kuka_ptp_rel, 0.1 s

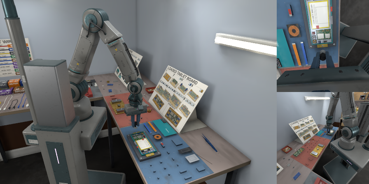R joints 94 18 -2 137 0 26 -124, 24 -332 62, -1 2 -100, -47 88 2, 17. Torso joints 490. Base. Camera -817 -455 636, 90 12 -41, 12 -99 0

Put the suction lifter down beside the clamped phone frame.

PTP_REL {A1 -0.85, A2 1.12, A3 0.34, A4 1.28, A5 0.20, A6 -2.84, A7 0.99}
GRIP(0.0)
